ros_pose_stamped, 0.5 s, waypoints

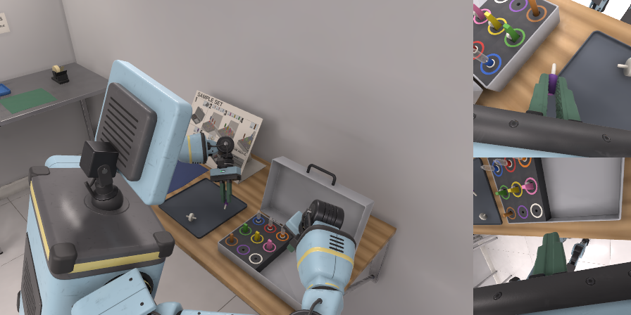R 505 -175 216, -2 45 -89, 28 -85 -44, 0. L 524 235 82, -34 -63 -70, -65 69 -31, 12. Base. Camera -18 -733 1022, 43 71 -56, 86 -52 0
right_pose: {position: {x: 0.5049, y: -0.1749, z: 0.2165}, orientation: {x: -0.962, y: -0.142, z: -0.026, w: 0.231}}
right_gripper: {position: 0.0000}
left_pose: {position: {x: 0.5243, y: 0.2355, z: 0.0822}, orientation: {x: 0.286, y: -0.877, z: 0.266, w: 0.280}}
left_gripper: {position: 0.0118}
base: {forward: 0.0000, left: 0.0000, turn_left: 0.000}

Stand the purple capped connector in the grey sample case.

right_pose: {position: {x: 0.5050, y: -0.1747, z: 0.2164}, orientation: {x: -0.962, y: -0.141, z: -0.026, w: 0.230}}
right_gripper: {position: 0.0002}
left_pose: {position: {x: 0.5033, y: 0.1593, z: 0.1202}, orientation: {x: -0.001, y: -0.940, z: 0.337, w: 0.058}}
left_gripper: {position: 0.0000}
base: {forward: -0.0005, left: -0.0001, turn_left: 0.000}
